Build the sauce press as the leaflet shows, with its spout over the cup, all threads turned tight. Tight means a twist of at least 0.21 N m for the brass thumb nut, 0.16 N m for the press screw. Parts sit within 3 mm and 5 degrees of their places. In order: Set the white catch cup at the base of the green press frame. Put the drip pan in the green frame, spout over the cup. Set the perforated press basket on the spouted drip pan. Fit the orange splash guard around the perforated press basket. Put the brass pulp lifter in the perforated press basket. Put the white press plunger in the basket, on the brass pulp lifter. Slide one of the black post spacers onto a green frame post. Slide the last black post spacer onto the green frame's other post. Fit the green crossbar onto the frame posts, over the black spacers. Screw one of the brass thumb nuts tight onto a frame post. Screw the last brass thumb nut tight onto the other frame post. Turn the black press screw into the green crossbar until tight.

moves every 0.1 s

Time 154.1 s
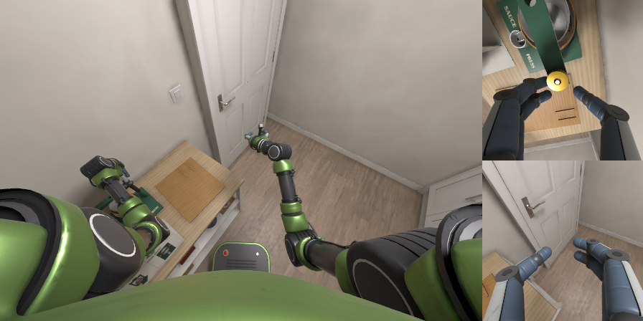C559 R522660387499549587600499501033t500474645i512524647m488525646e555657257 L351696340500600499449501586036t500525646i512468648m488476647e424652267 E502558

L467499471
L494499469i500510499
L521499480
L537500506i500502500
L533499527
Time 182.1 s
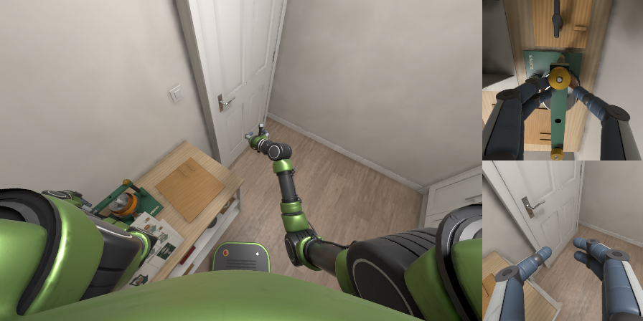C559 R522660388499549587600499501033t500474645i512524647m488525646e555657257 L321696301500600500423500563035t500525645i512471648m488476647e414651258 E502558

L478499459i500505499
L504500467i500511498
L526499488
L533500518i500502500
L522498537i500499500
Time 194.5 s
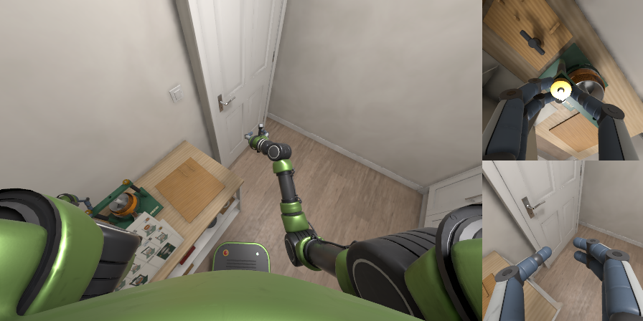C559 R522659387500549587600499501033t500474645i512524647m488525646e555657258 L321696297500600500491500600018t500518645i512479647m488485646e406647256 E502558

hold
hold
L501499499
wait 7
Lt500482493i500519493m500511496
Lt500492498i500508498m500505499
L500499499t500501500i500499500m500499500
Lt500502500i500498500m500498500
Lt500503500i500498500m500497500
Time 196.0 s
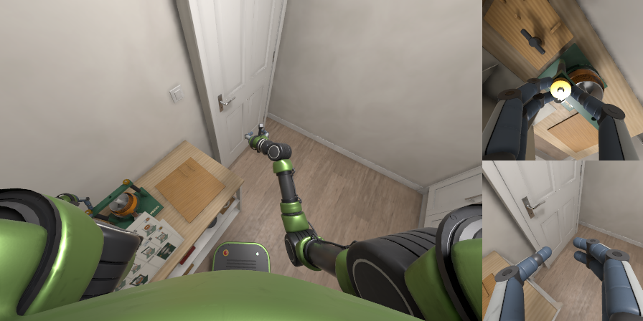C559 R522659388500549587600499501033t500474645i512524647m488525646e556657258 L322696297500600500489500599022t500519645i512477647m488483646e406648256 E502558

Lt500504500i500497500m500496500
Lt500511500i500490500m500487500
Lt500511501i500490500m500484500
Lt500509500i500494499m500487500
Lm500495500
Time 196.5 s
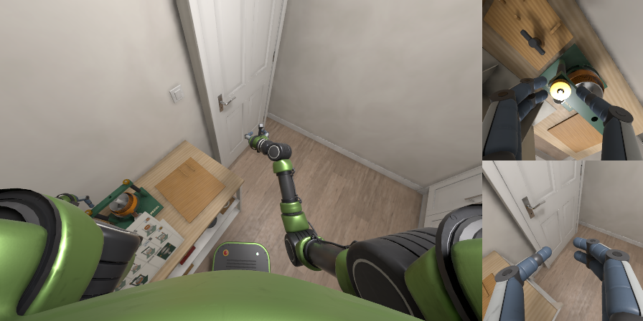C559 R523659388500549587600499501033t500474645i512524647m488525646e556657258 L322696297500600500489500599046t500531646i512467647m488468646e406648256 E502558

Lt500502500
hold
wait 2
L501498499
L501489499
L501476499
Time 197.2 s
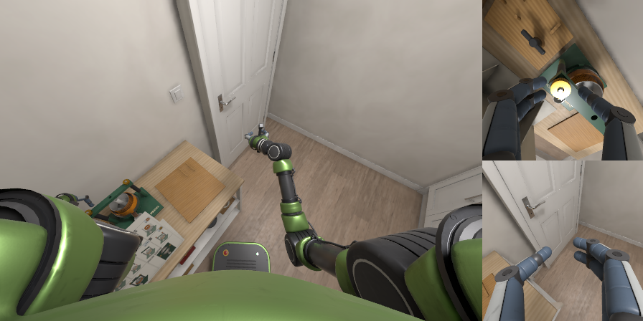C559 R523659388500549587600499501033t500474645i512524647m488525646e556657258 L322695297500600500489500599048t500533645i512468646m488467646e406648256 E502558

L501463499
L500455500500499500500
L495461498500496501500
L489475496501493502500
L483501490501489502500
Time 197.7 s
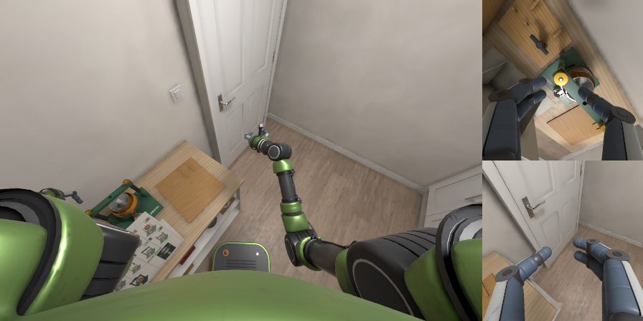C559 R522659388500549587600499501033t500474645i512524647m488525646e556657258 L319681297499600500485499599048t500533645i512468646m488467646e404646257 E502558

L478525485501485503500
L478544479501482502500
L480554475500479501500
L485555473500477500500
L489553471500476499500
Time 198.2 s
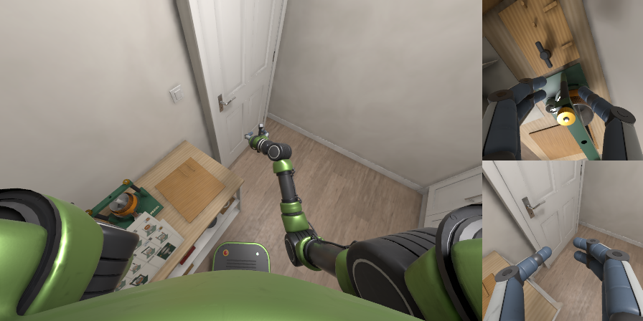C559 R523659388500549587600499501033t500474645i512524647m488525646e556657258 L311699288498600500458499591048t500533645i512468646m488467646e404646254 E502558

L492548470500475499500
L493542468500475499500
L495539469500476500500
L497539471500479500500
L500539478500485500500
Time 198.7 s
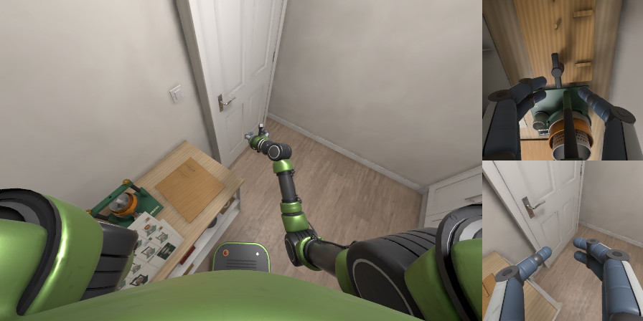C559 R523659388500549587600499501033t500474645i512524647m488525646e556657258 L308717277500600500431500572048t500533645i512468646m488467646e405647251 E502558

L501537486500491500500
L501526493
L501514497
hold
hold
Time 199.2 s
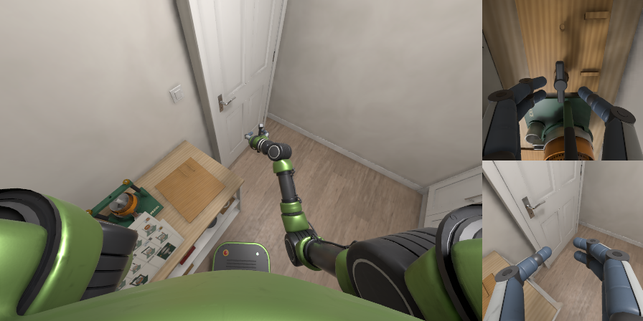C559 R523659388500549587600499501033t500474645i512524647m488525646e556657258 L308726274500600500427500569048t500533645i512468646m488467646e404647251 E502558

hold
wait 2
L500499499
L499499499
hold
hold
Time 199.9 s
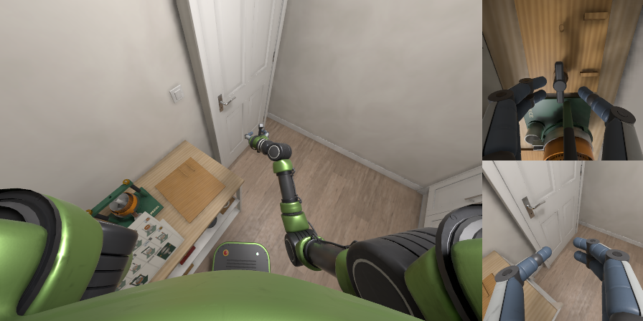C559 R523659388500549587600499501033t500474645i512524647m488525646e556657258 L308726274500600500427500569048t500533645i512468646m488467646e403646251 E502558

hold
L502506498500499500500
L503512498500498500500
L503516498
L502516498
L502511499
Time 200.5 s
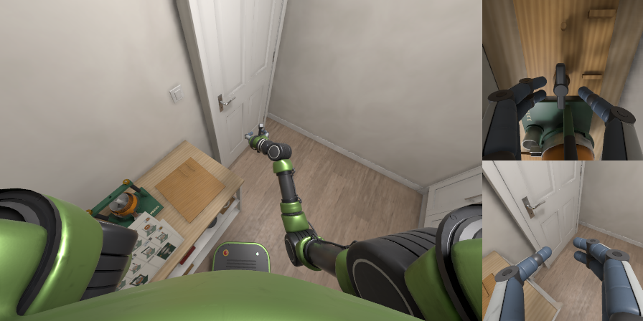C559 R523659388500549587600499501033t500474645i512524647m488525646e556657258 L308731274500600500426500567048t500533645i512468646m488467646e402646251 E502558

hold
L501501499
hold
hold
hold
Lt500495500i500504500m500505500
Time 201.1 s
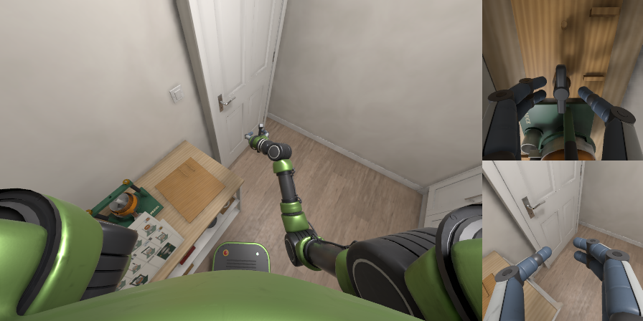C559 R523659388500549587600499501033t500474645i512524647m488525646e556657258 L308732274500600500426500567048t500533645i512468646m488468646e402646251 E502558

hold
Lt500495500i500504500
Lt500495500i500504500m500505500
Lt500495500i500504500
Lt500495500i500504500m500504500
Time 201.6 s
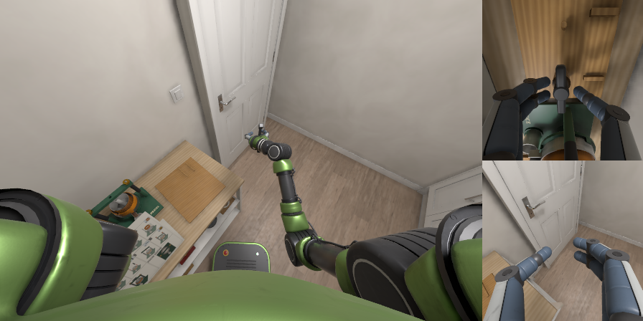C559 R523659388500549587600499501033t500474645i512524647m488525646e556657258 L308732274500600500426500567034t500525645i512474646m488475646e402646251 E502558

Lt500495500i500504500m500504500
Lt500495500i500504500m500504500
Lt500495500i500504500m500504500
Lt500495500i500504500m500504500
Lt500495500i500504500m500504500
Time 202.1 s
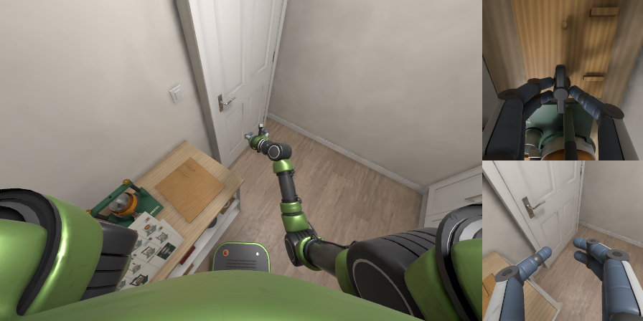C559 R523659388500549587600499501033t500474645i512524647m488525646e556657258 L308732274500600500426500567021t500518646i512479646m488480646e402646251 E502558

Lt500495500i500504500m500504500
Lt500500499i500504501m500504501
Lt500501499i500504500m500499500
Lt500496498i500501499m500502499
Lt500489497i500503498m500505498
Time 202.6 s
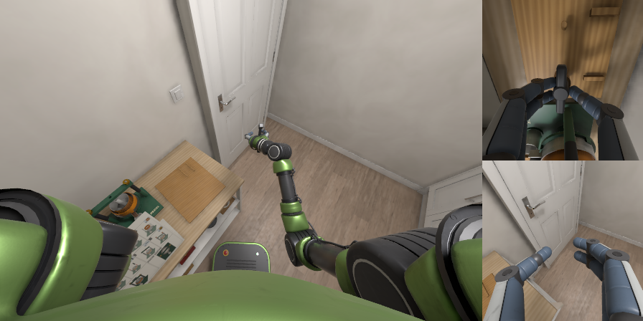C559 R523659388500549587600499501033t500474645i512524647m488525646e556657258 L308732274500600500426500567018t500517645i512482646m488482647e402646251 E502558

Lt500486495i500505497m500509497
Lt500491497i500506498m500507498
L501493499
L501482499
L501470499
